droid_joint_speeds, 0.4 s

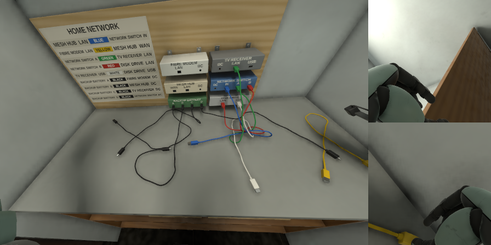R joints 123 80 -118 95 -135 104 -101, 569 -441 44, -13 -3 -99, 25 -97 0, 10, tips 13 24 103, 13 57 104, 5 36 61. L joints 120 84 -41 99 -96 25 136, 535 169 621, 96 -26 12, 29 79 -54, 15, tips 13 -20 104, 13 -59 105, 5 -36 62. Torso joints 114. Base. Head 17 27. Camera 245 26 415, 67 26 -70, 27 -96 -9

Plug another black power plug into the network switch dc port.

[0.02, 0.01, 0.00, 0.00, 0.00, 0.01, -0.02, 0.80, 0.000, -0.011, 0.003, 0.000, 0.007, 0.003, 0.000, 0.000, 0.003, 0.00, 0.00, 0.00, 0.00, 0.00, 0.00, 0.00, 0.81, 0.000, 0.000, 0.000, 0.000, 0.000, 0.000, 0.000, 0.000, 0.000, 0.000, 0.000, 0.000, 0.000, 0.00, 0.00]
